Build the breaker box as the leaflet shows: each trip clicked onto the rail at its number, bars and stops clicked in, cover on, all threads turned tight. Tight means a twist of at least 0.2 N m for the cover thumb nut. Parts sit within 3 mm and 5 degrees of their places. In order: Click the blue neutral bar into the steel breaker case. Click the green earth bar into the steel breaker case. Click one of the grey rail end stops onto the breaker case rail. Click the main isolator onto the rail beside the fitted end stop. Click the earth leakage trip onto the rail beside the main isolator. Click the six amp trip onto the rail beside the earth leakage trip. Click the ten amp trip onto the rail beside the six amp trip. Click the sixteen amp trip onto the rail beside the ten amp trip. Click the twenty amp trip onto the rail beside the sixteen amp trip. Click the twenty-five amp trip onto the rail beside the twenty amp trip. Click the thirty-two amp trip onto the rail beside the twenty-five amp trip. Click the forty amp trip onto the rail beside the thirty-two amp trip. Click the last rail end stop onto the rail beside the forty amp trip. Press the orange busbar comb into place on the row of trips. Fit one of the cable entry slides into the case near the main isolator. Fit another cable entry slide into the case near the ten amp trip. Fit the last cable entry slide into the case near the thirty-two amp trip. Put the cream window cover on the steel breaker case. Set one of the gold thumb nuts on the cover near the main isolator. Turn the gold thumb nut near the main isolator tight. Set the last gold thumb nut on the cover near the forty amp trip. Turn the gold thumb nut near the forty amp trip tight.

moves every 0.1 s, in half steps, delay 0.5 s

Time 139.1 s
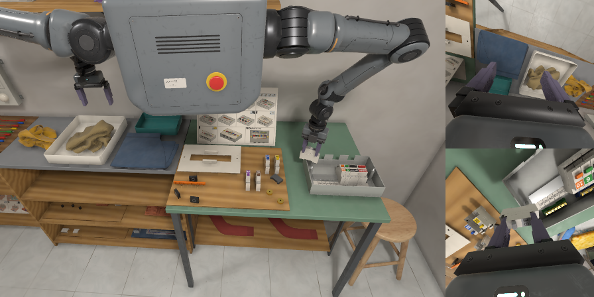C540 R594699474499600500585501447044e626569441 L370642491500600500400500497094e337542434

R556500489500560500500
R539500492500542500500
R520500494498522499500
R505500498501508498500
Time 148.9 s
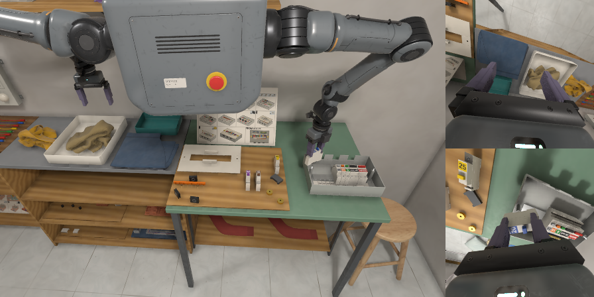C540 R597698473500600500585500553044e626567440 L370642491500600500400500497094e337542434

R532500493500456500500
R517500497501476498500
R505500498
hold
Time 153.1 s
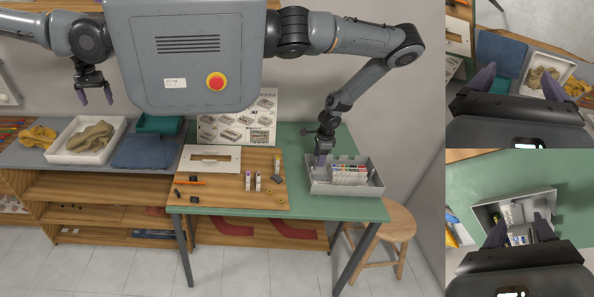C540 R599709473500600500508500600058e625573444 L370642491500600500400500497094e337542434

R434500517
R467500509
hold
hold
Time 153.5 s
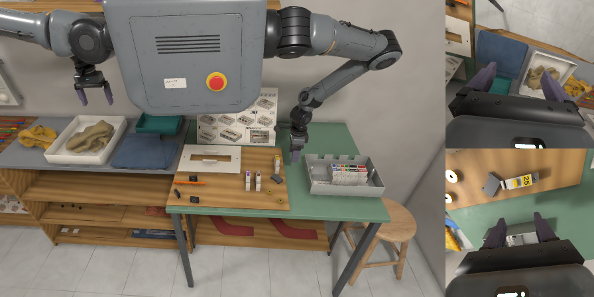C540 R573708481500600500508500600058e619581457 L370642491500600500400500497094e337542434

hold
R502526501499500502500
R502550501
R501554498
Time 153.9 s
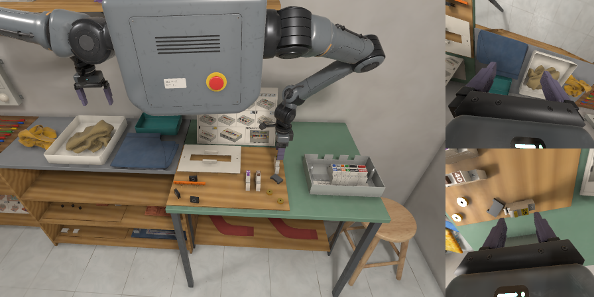C540 R561708484500600500508500600058e613587466 L370642491500600500400500497094e337542434

R500544500
R500526500
hold
hold
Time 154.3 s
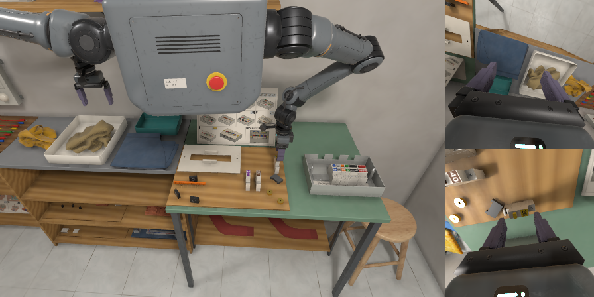C540 R561712484500600499508501600058e613588466 L370642491500600500400500497094e337542434

R500500500502500501460
R500500500502500501460
R501500498500500500460
hold
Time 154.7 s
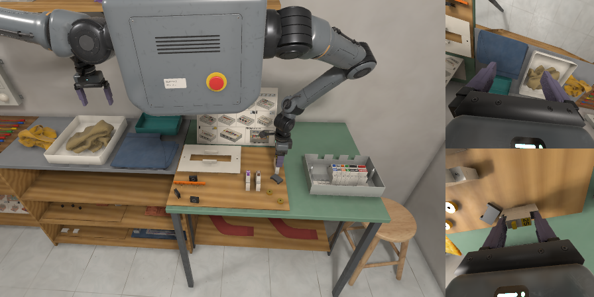C540 R561720484499600499508501600058e609593468 L370642491500600500400500497094e337542434

hold
R499500502500500500460
R499500502500500500490
R499500502500500500490
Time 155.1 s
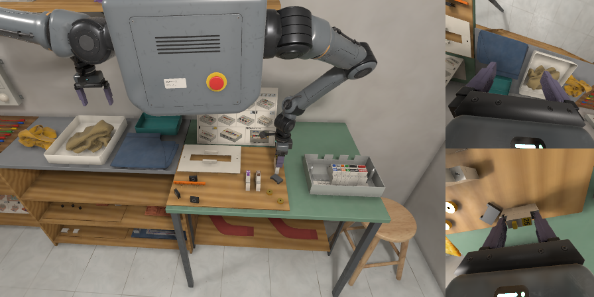C540 R561720484499600500508500600058e609593468 L370642491500600500400500497094e337542434

R500500500500500500490
hold
hold
hold
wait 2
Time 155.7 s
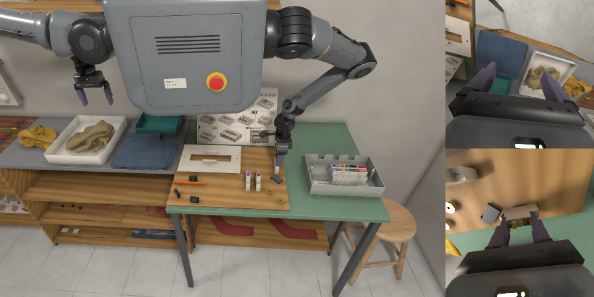C540 R561720484499600500508500600044e609593468 L370642491500600500400500497094e337542434

R505470498500506500500
R511442496500516500500
R525448494500542500500
R536468489500564500500
R543476485500574500500
R544478486499578502500
R544480486499576502500
R544480486500576500500
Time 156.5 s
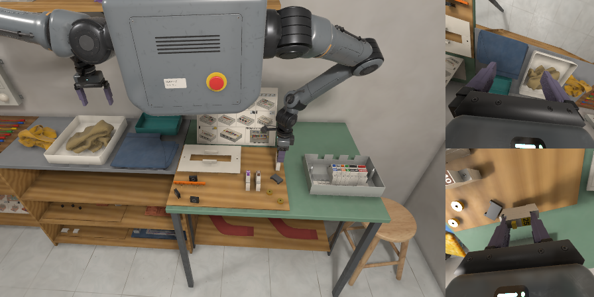C540 R563712484499600500517500598044e613589465 L370642491500600500400500497094e337542434

R544480488500576500500
R544480488500576500500
R545480488500578500500
R546482487500578500500
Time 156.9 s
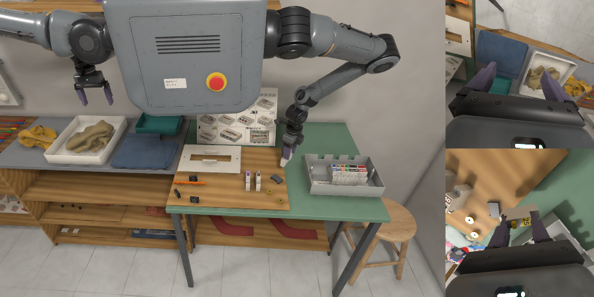C540 R572707481499600500568501573044e619583457 L370642491500600500400500497094e337542434

R544486486500576500500
R544490486500576500500
R544494488500576500500
R544498486500576500500
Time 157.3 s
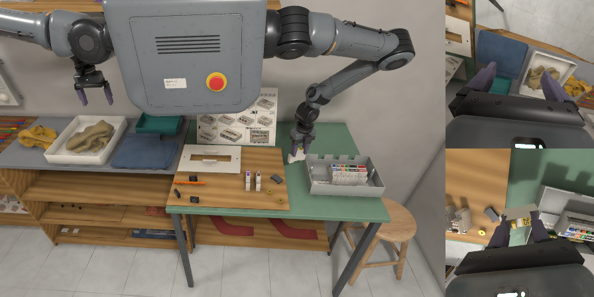C540 R582703478499600501597501524044e623577448 L370642491500600500400500497094e337542434

R544498486500576500500
R544498486500578500500
R544498488500578500500
R544498486500576500500
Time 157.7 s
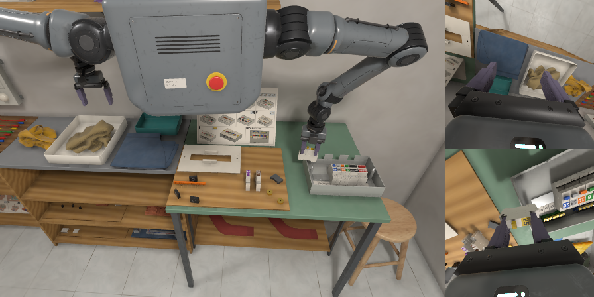C540 R592700475500600501594501466044e626572442 L370642491500600500400500497094e337542434

R544498486500576500500
R544498488500574500500
R536498490500560500500
R524500491500542500500
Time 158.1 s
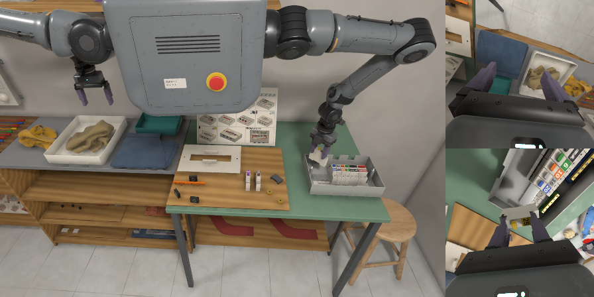C540 R601700472500600501559501419044e627568438 L370642491500600500400500497094e337542434

R512500497500522500500
hold
hold
hold
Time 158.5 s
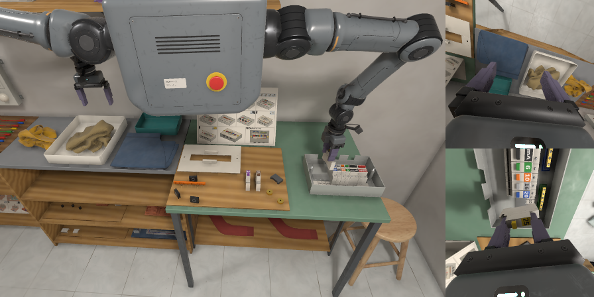C540 R611699469501600501507501400044e627565435 L370642491500600500400500497094e337542434

R497532501498500499500
R496564500
R496578500
R503574499
R504558500
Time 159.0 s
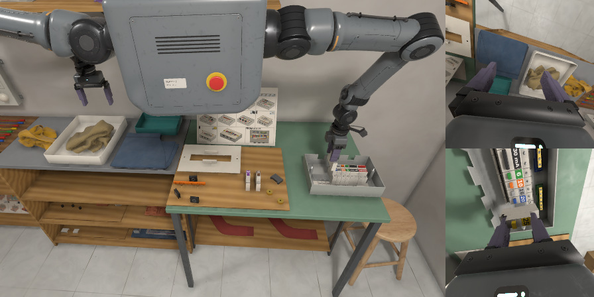C540 R613699469501600501493501400044e627564434 L370642491500600500400500497094e337542434

R502540501
R502530501
R502524501
R500520500
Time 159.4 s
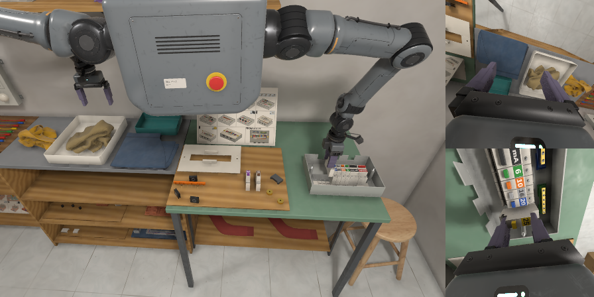C540 R613711469501600500493500400044e626573439 L370642491500600500400500497094e337542434

R500522500
hold
R500522500500502500500
hold
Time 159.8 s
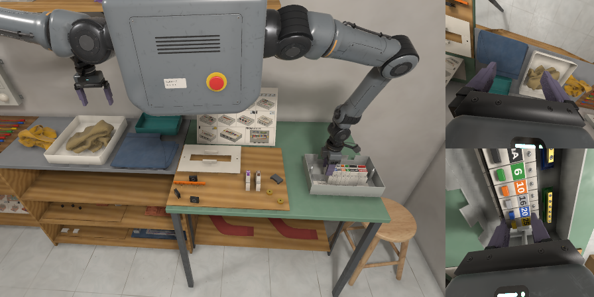C540 R613721469501600500493500400044e623581443 L371642491500600500400500497094e337542434

hold
R500508500
R500496500
R500494500
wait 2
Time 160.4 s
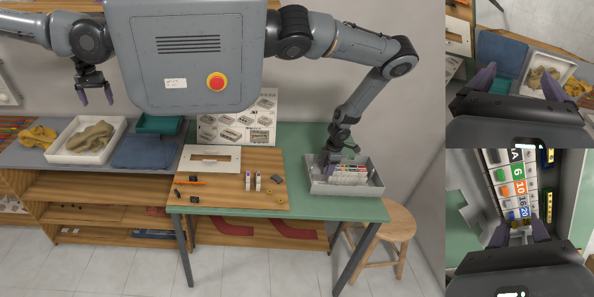C540 R613721469501600500493500400044e623581443 L371643491500600500400500497094e337542434

hold
R500494500500500500514
hold
hold
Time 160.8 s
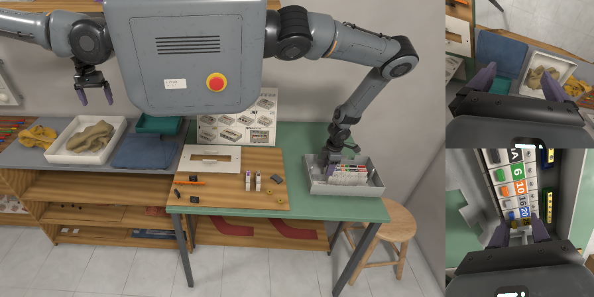C540 R613721469501600500493500400044e623581443 L370642491500600500400500497094e337542434

hold
hold
R502496501
hold
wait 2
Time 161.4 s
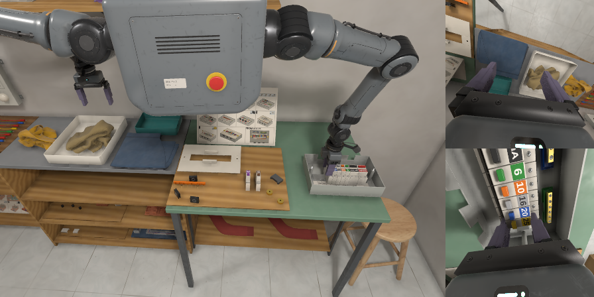C540 R613720469501600500493500400048e623581443 L370642491500600500400500497094e337542434

R500466500
R491436500
R453444496
R405472490
R377490488499502502500
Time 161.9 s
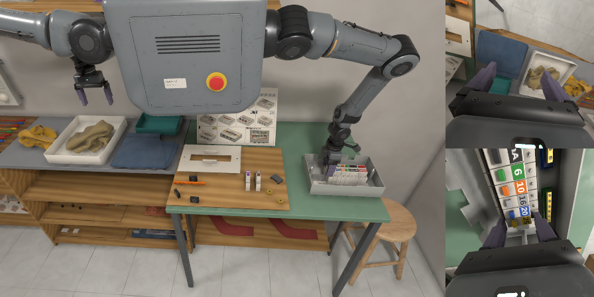C540 R613720469501600500493500400058e624580443 L370642491500600500400500497094e337542434

R375496489
R373500488
R373500488e480548537
R375500487e475554543
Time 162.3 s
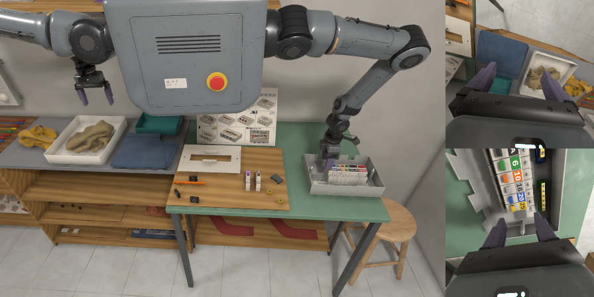C540 R607709468501600500493500400058e626573439 L371642491500600500400500497094e337542434

R376500490e468562544
R375500487e458570546
R375500489
R375500489499502502500
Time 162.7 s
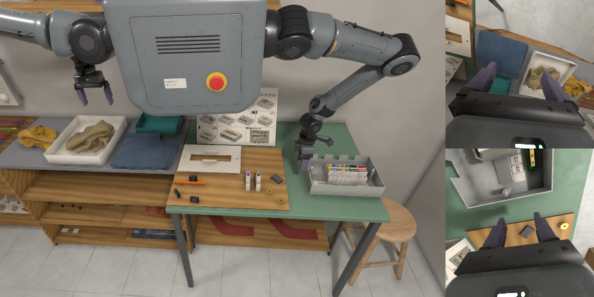C540 R579708465501600500492500400058e624579443 L370642491500600500400500497094e337542434

R379500489
R405500490500500500500
R432500494
R465500494
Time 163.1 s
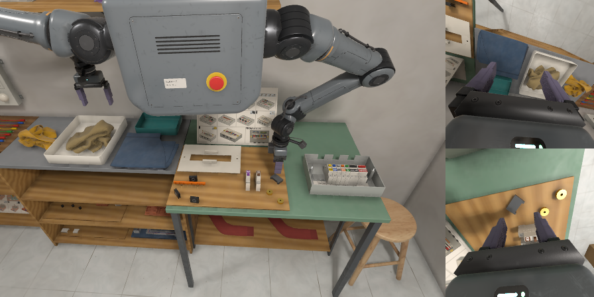C540 R551708463501600500492500400058e617593452 L370642491500600500400500497094e337542434

hold
hold
hold
R499526502e496502503
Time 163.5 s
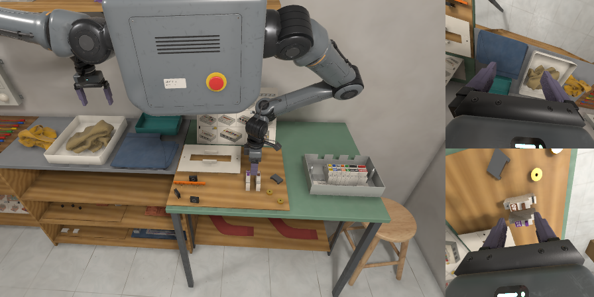C540 R528708460500600500491500400058e602609461 L370642491500600500400500497094e337542434

R500550500502498501500e493506501
R500552500502496501500
R500544500
R500526500
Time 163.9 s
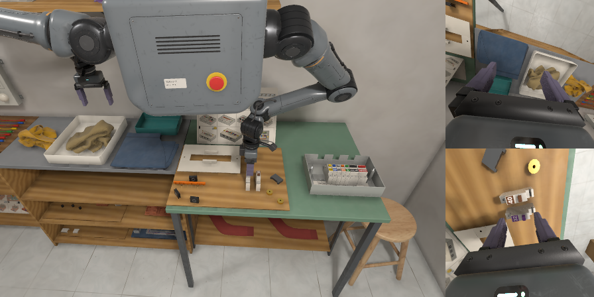C540 R525708460500600500491500400058e598612463 L370642491500600500400500497094e337542434

hold
hold
R500500500500500500460
R499500502500500500460
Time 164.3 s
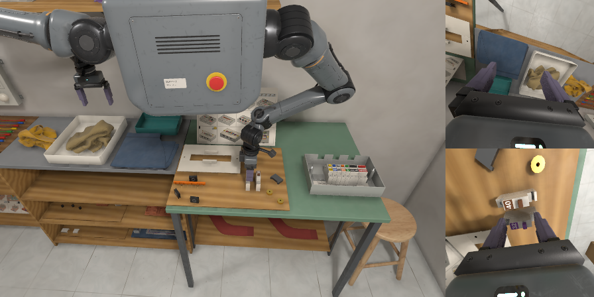C540 R525716460500600500492500400058e597614463 L370642491500600500400500497094e337542434

R500500500500500500460
R500500500
hold
hold
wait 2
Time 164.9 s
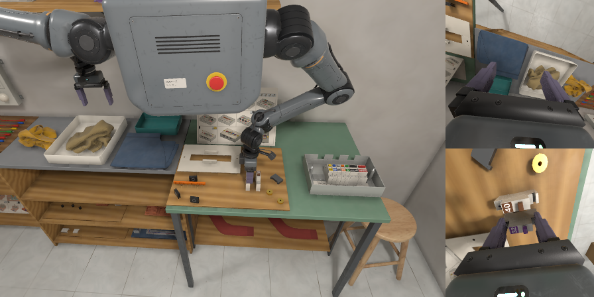C540 R525720460500600500493500400058e596615463 L370642491500600500400500497094e337542434

hold
R500500500500500500460
R500500500500500500490
R500500500500500500490
R500500500500500500490
hold
